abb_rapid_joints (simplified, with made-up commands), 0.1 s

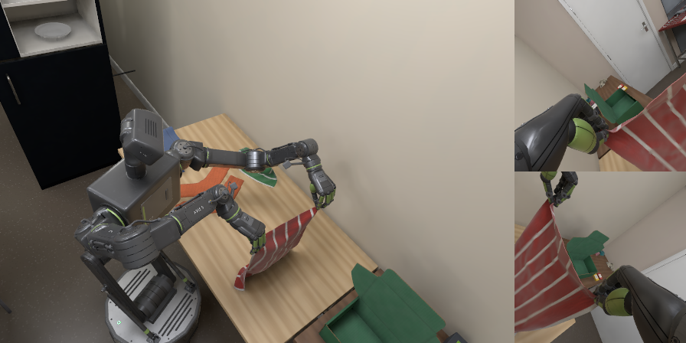R joints 133 13 -106 107 75 -74 82, 481 25 1216, 28 -13 -95, 94 23 25, 0, tips 16 49 123, 23 55 127, 4 49 124, -13 47 121, -28 49 110. L joints 69 41 -19 81 69 -85 -15, 608 302 1218, 29 -14 -95, -79 53 -31, 0, tips 16 -36 123, 21 -47 124, 4 -44 124, -12 -47 122, -27 -49 110. Torso joints 470. Base. Camera 654 -586 2217, -23 66 -72, 88 46 14
T_ROB_R: MoveAbsJ [133.3,13.0,-106.3,106.7,75.3,-73.5,82.0], v10, fine, tool0;
T_ROB_R: g_MoveTo 0.0;
T_ROB_R: Set_thumb [15.8,48.6,122.9];
T_ROB_R: Set_index [23.0,55.1,127.0];
T_ROB_R: Set_middle [4.0,48.9,124.2];
T_ROB_R: Set_ring [-12.6,46.7,121.4];
T_ROB_R: Set_little [-27.9,49.2,109.6];
T_ROB_L: MoveAbsJ [69.4,41.1,-19.5,80.9,69.1,-85.1,-15.4], v10, fine, tool0;
T_ROB_L: g_MoveTo 0.0;
T_ROB_L: Set_thumb [15.6,-36.2,123.1];
T_ROB_L: Set_index [20.8,-46.7,124.4];
T_ROB_L: Set_middle [3.5,-44.4,124.4];
T_ROB_L: Set_ring [-12.4,-47.1,121.9];
T_ROB_L: Set_little [-27.2,-49.2,109.6];
Set_torso [470.0];
Set_base [0.0,0.0,0.0];

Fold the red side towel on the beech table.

T_ROB_R: MoveAbsJ [130.9,13.7,-108.6,106.3,71.3,-72.0,81.9], v200, fine, tool0;
T_ROB_R: Set_thumb [19.9,81.9,102.4];
T_ROB_R: Set_index [18.3,28.3,114.4];
T_ROB_R: Set_middle [4.9,39.7,119.1];
T_ROB_R: Set_little [-27.8,49.1,109.5];
T_ROB_L: MoveAbsJ [68.8,38.8,-20.7,78.2,67.2,-82.0,-16.9], v200, fine, tool0;
T_ROB_L: Set_thumb [16.8,-49.0,118.5];
T_ROB_L: Set_index [19.8,-37.8,120.8];
T_ROB_L: Set_middle [4.2,-41.4,122.8];
T_ROB_L: Set_ring [-12.4,-47.4,121.9];
T_ROB_L: Set_little [-27.6,-49.6,109.6];
Set_base [0.1,-0.1,0.0];
